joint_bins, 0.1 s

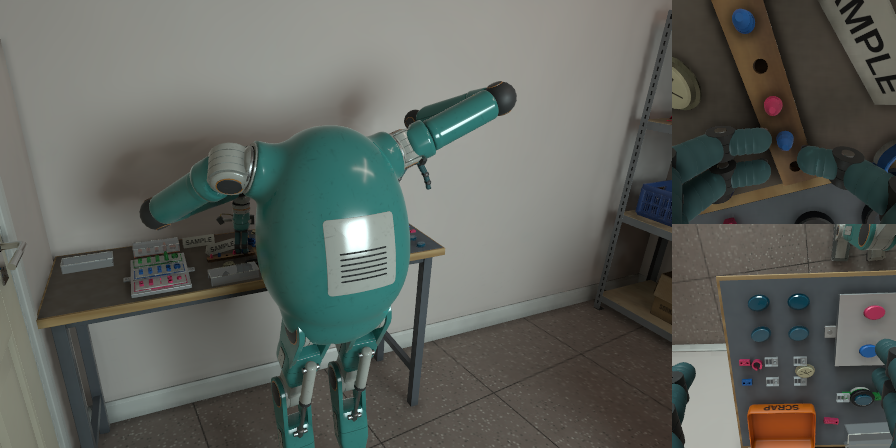R joints 72 127 -70 137 105 -69 -62, 251 -422 221, 0 -1 -100, 0 100 -1, 126, tips 0 -75 146, 12 74 147, -12 74 147. L joints 53 45 -54 112 -122 95 47, 388 148 18, 1 1 -100, 94 -35 0, 16, tips 0 17 129, 12 -16 131, -12 -16 131. Torso joints 470. Base. Camera -1089 453 722, 85 -37 -38, -40 -92 1

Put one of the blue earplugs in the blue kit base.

128 128 128 128 128 128 128 255 128 128 128 128 128 128 128 128 128 127 128 127 127 127 127 127 34 128 128 128 128 128 128 128 128 128 128 128 128 128
